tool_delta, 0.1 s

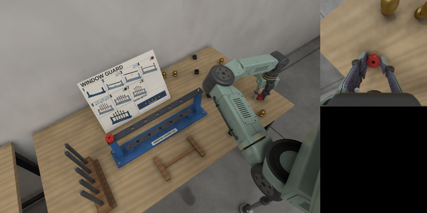R 476 851 679, 0 100 0, -100 0 -3, 33. Base. Camera 874, -8 80 60, 100 9 0

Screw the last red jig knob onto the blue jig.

R500503485500500500467 B500500500
